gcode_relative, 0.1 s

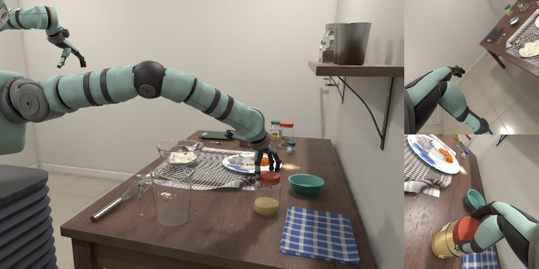R 323 -804 122, 0 0 -100, 84 -54 0, 56, tips 14 8 105, 18 75 106, 3 79 105. L 438 -44 424, 0 0 -100, -100 0 0, 81, tips 13 31 89, 17 -110 90, 3 -111 91. Camera -612 -887 468, 93 28 -24, 29 -96 0

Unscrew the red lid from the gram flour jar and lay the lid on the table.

T1 G91 G1 X-0.3 Y0.0 Z0.4 A0.0 B0.0 C0.0 S41.4
T2 G91 G1 X0.9 Y0.0 Z-0.8 A-0.3 B0.1 C0.0 S80.6
